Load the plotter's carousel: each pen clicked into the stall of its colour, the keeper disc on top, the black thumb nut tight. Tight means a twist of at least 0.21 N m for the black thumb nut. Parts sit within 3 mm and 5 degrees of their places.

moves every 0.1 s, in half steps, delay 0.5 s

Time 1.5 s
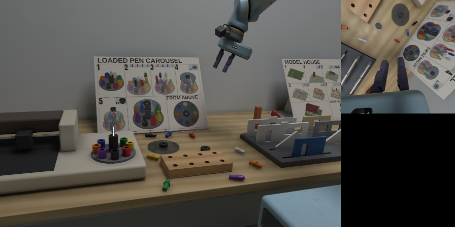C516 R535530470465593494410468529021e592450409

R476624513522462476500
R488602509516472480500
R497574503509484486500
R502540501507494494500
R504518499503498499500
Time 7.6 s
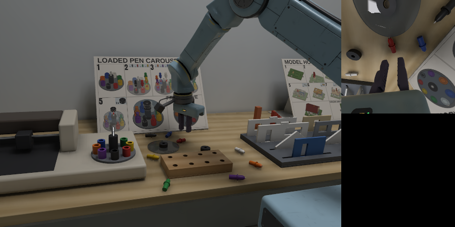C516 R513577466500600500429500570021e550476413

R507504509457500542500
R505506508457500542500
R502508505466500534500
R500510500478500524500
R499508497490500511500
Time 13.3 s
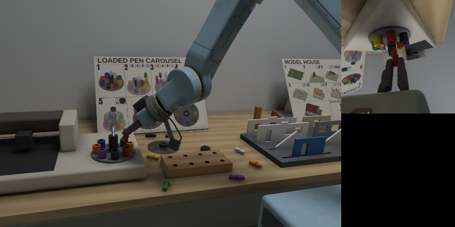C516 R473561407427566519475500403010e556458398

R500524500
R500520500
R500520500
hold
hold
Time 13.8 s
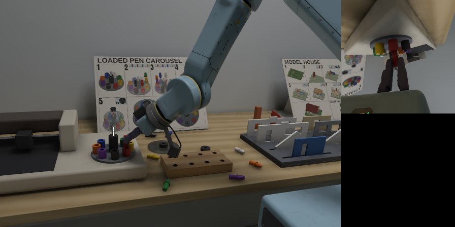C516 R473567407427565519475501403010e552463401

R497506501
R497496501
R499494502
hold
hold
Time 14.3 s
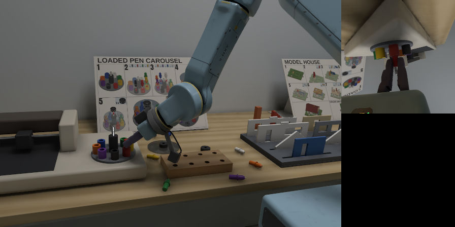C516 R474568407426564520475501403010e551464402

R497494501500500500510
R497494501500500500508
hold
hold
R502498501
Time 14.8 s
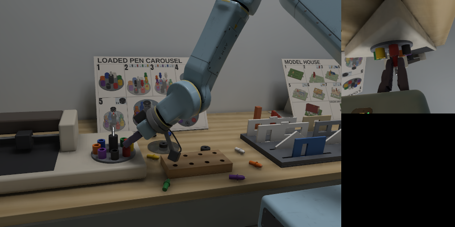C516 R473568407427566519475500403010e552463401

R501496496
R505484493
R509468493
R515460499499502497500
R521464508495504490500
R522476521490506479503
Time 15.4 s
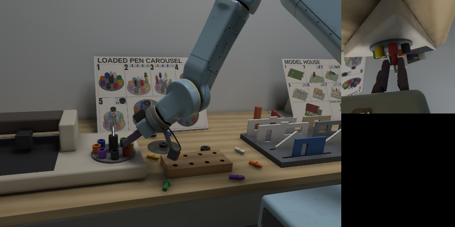C516 R473567407427566519475500403018e552463400

R523492536487508472500
R524506545485510467500
R524516545483510464500
R521524546483512464500
R521532548486514463500
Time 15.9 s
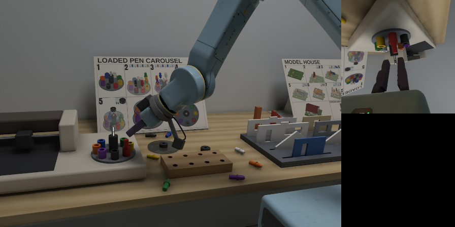C516 R477559407431570519473499404018e559454394

R521542546487514461500
R521558542486516457500
R515564533488514462500
R506556517494508476500
R502536507498504489500
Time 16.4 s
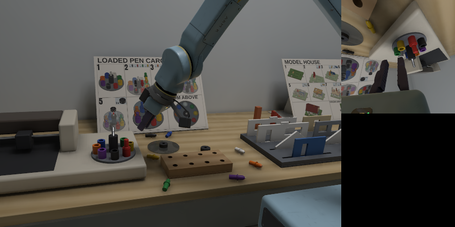C516 R483562419457590513463495407021e552455388

R501516503
hold
hold
hold
R496520501500502500500
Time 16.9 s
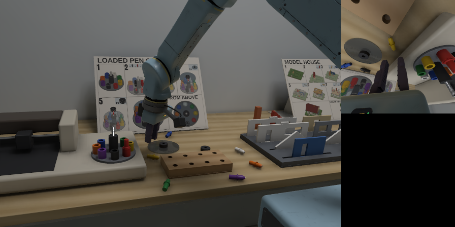C516 R487576427487599507452500412021e538468388

R493540502
R492546504
R496536505
R498526506
R501518504
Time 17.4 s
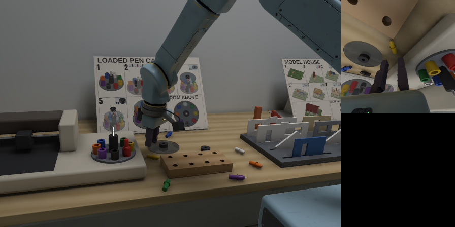C516 R487578428488599507452500412021e537469388

R502508505
R502502505
hold
hold
R500500500500500500479
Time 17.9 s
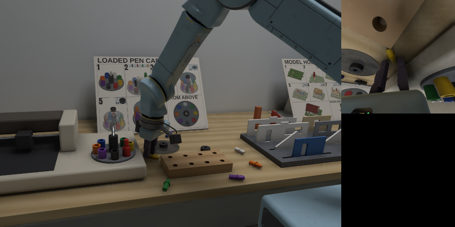C516 R485587428488599507451500413021e534475391

hold
hold
hold
hold
hold
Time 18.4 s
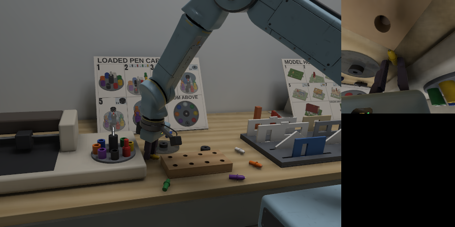C516 R486588429488599507451500413021e534476392

hold
hold
R504476501500498500500
R513454505500490500500
R542452513500470500500
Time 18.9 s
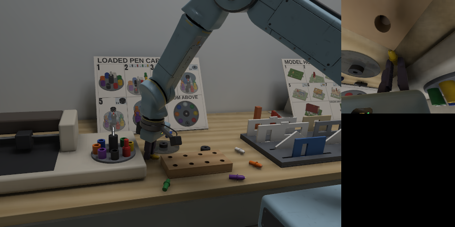C516 R486588429488599507451500413010e534476392

R568466523498452499500
R583478530498444499500
R583490530498442499500
R579502529500440500500
R571510526499442502500
R547522517499456502500
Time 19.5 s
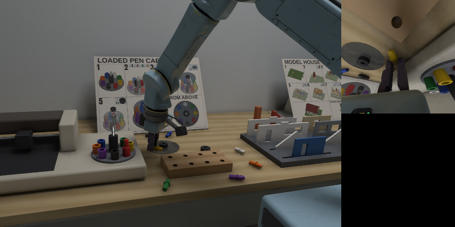C516 R492580431487599505465501406010e544467396

R524532509499472502500
R508534503500488500500
R502532501
R499524502500500500500
R500516500
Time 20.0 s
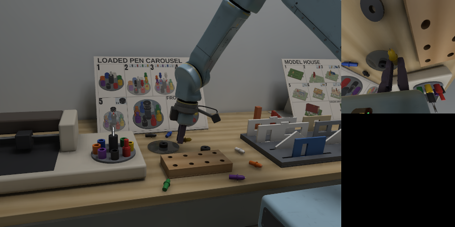C516 R513580439487599498518500402010e561465412

hold
hold
R500500500
hold
R500500500500500500511
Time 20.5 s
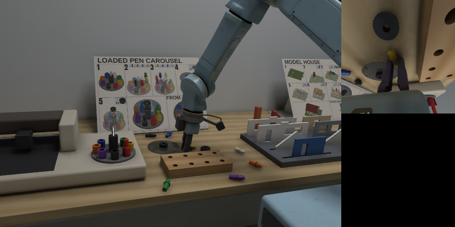C516 R514588440487599496527500404010e560470416

hold
hold
hold
R500496500
R501478496
R503458492501500498500
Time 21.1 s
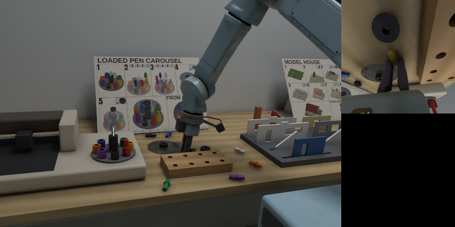C516 R514588440487599496527500404017e560470416

R500452494503500491500
R495458496504500482500
R492474497507500470500
R492486499510500461500
R488494498513498454500
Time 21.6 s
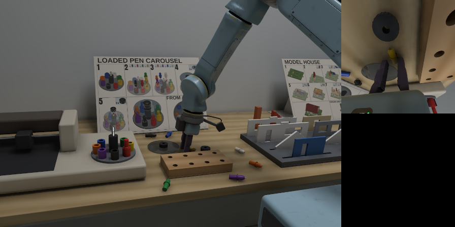C516 R515585439487599496527500404021e561466413

R489496496514500450500e412540442
R489498496515500446500e412554444
R487502495515500446500e415566452
R490506498516500444500
R492508497516498444500
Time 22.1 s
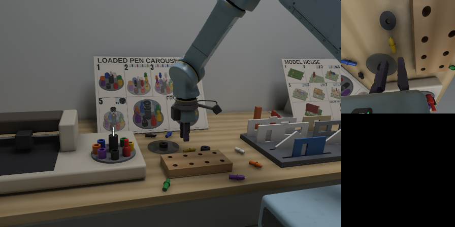C516 R513577438511599503527500404021e548466400

R496510499511498457500
R500512500507500470500
R502510501
hold
hold
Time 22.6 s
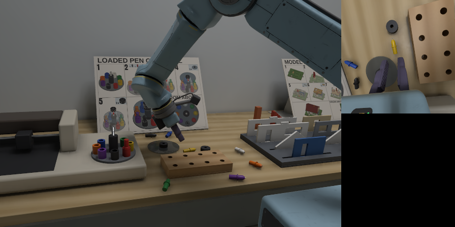C516 R510577437557581516527500404021e526484387

R500500500501500498500
R500500500
hold
R502504501
R511518504500502500500
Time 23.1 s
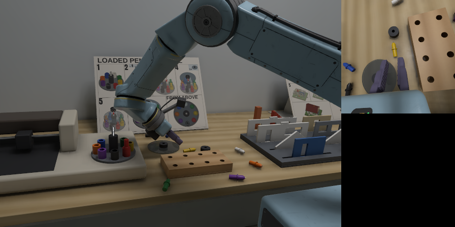C516 R510578437570569519527500404021e522491386

R523532506
R527534508500502500500
R523530506
R515522505
R511514506
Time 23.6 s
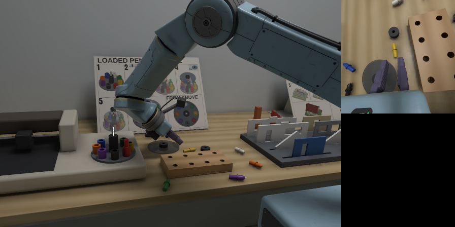C516 R510579437571568520527500404021e521492386

R504506508
R500502506
R499500504
hold
R500500500500500500479
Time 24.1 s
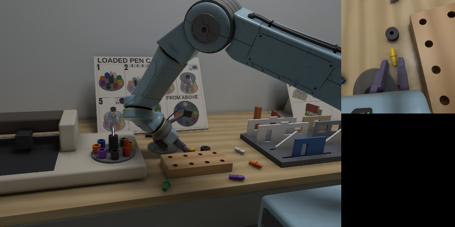C516 R516587439571568519525500403021e521494389

hold
hold
hold
hold
hold
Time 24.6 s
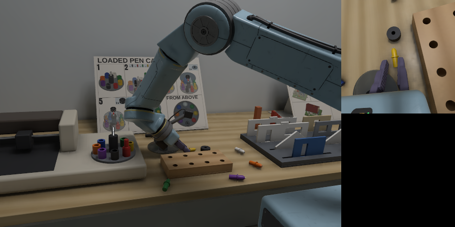C516 R516587440571568519525500403021e521495389

hold
hold
R498476499499500502500
R493450495502502505500
R481428489509504522500
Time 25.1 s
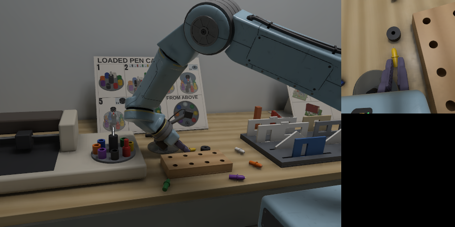C516 R516587440571568519525500403010e521495389

R465420479515508540500
R453424470519512552500
R441438463520514561500
R437452462517516564500
R437460464515518563500
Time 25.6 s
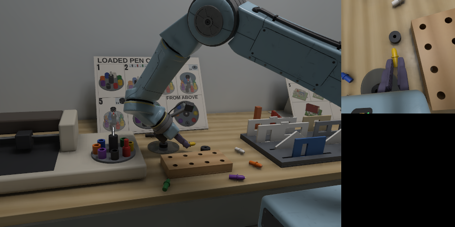C516 R514578439566573520524504403010e525486387

R438470465513518562500
R437474462511518564500
R442478466507518562500
R445484469506516560500
R451490471503514556500
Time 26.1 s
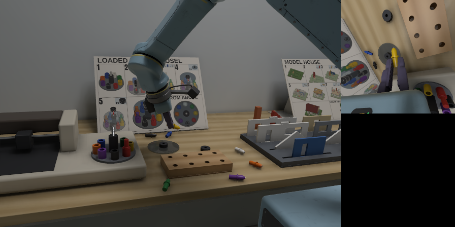C516 R499562430522593528501528404010e539463377

R456492473502514554500
R461496479500514553500
R464502481498512552500
R471508485497510548500
R479514488497508544500e489512517
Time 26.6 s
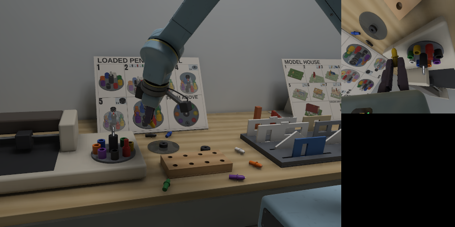C516 R484557421474590534469526408010e546454370

R486520491497504531500
R494522500499502519500
R498516499
hold
hold
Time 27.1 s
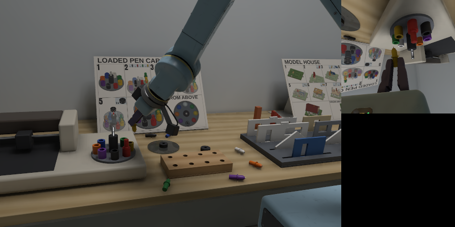C516 R475557415440571537452505412010e545455368

hold
R498510499
R499520497
R499526497
R501524498
R500524500
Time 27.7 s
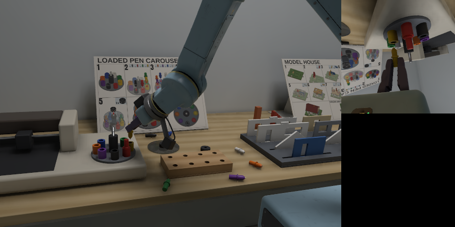C516 R474561415434565537451500413010e543457371

R500522500
R500520500
R500518500
R500520500
R500516500
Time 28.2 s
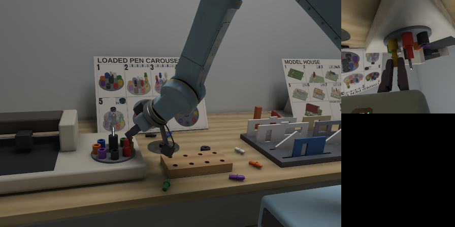C516 R474566415434566537451500413010e538461372

R500506500
R502496501
R502494501
hold
hold
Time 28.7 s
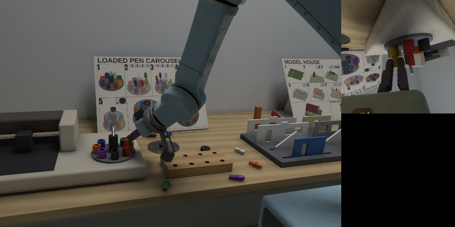C516 R474568415433564538451501413010e537462372

R502494501501500503510
R502494501501500503508
hold
hold
R501498498
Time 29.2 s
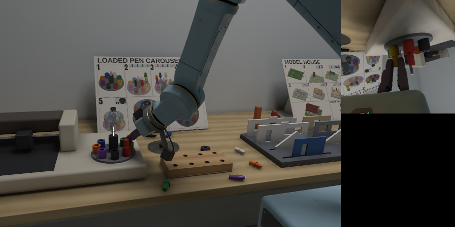C516 R474568415434566537451500413010e538462372

R501494496
R503484492
R507470492
R513460500494508498500
R515462516484522498500
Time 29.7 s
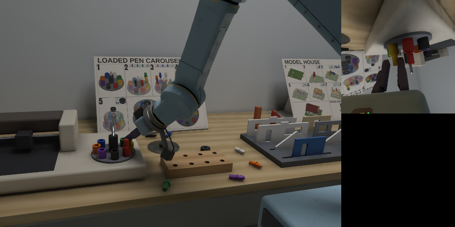C516 R474567415434565537451500413018e538461372

R514472537473540499503
R513486558463558501500
R511498570460568505500
R511504574459568508500
R511506574459570513500
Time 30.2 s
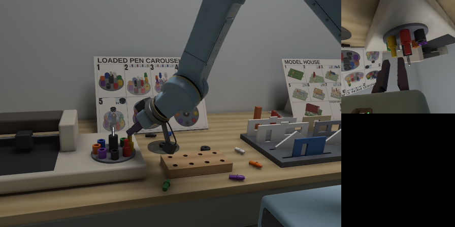C516 R476560414436567538447498415018e544455370

R514508579460572515500
R514512578462570518500
R515514580461570520500
R514514578460570522500
R512518572460568522500
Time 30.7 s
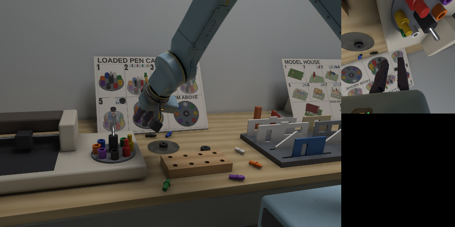C516 R479558431456579543412471463021e543457374

R514520571459568524500
R514522567458566523500
R513524562455566524500
R512530555453564523500
R510534548451564523500
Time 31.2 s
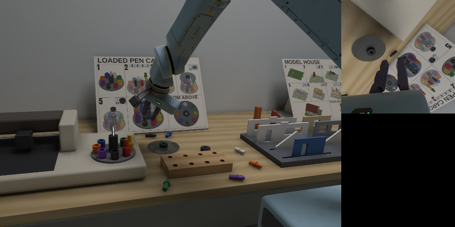C516 R483561452467587536419454538021e537467384

R506540541449560522500
R504540529455550518500
R501538515468534512500
R497526503483516506500
R499514502492506504500
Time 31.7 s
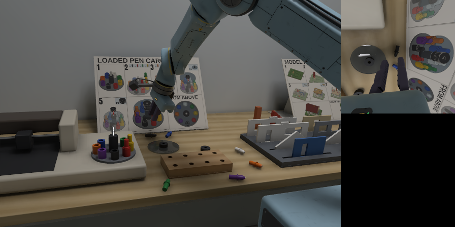C516 R486569469465592518471471591021e536480400

hold
hold
hold
R492520499
R484538498
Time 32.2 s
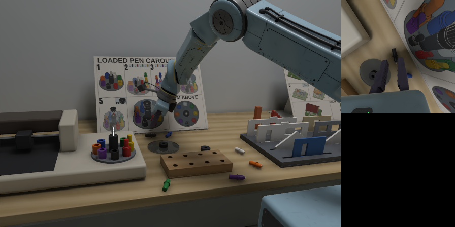C516 R487578474458591502506500600021e536489409

R481544499
R483534500
R488524498
R491516495
R496508492
